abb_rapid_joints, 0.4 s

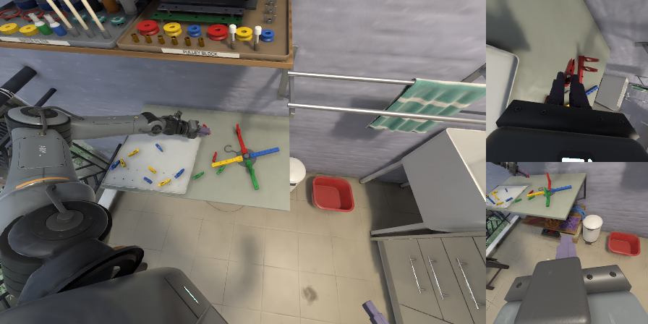R joints -15 113 -56 127 35 27 57, 310 -327 229, 49 76 -43, 84 -55 0, 0. L joints 44 83 -85 87 -5 11 -34, 503 537 103, 68 -25 -69, 49 -54 68, 15. Torso joints 513. Base. Camera 209 40 807, 35 29 -89, 63 -77 0
T_ROB_R: MoveAbsJ [-15.3,113.3,-56.2,127.4,35.1,27.5,57.5], vmax, fine, tool0;
T_ROB_R: g_MoveTo 0.0;
T_ROB_L: MoveAbsJ [44.4,83.3,-85.0,86.8,-4.6,11.0,-34.0], vmax, fine, tool0;
T_ROB_L: g_MoveTo 15.3;
Set_torso [513.4];
Set_base [0.0,0.0,0.0];

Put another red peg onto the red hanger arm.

T_ROB_R: MoveAbsJ [-15.4,113.1,-56.1,127.2,35.0,27.5,57.4], vmax, fine, tool0;
T_ROB_L: MoveAbsJ [47.6,71.8,-88.6,79.1,3.4,16.4,-77.4], vmax, fine, tool0;
T_ROB_L: g_MoveTo 0.4;
Set_torso [514.7];
Set_base [0.1,-0.2,0.0];
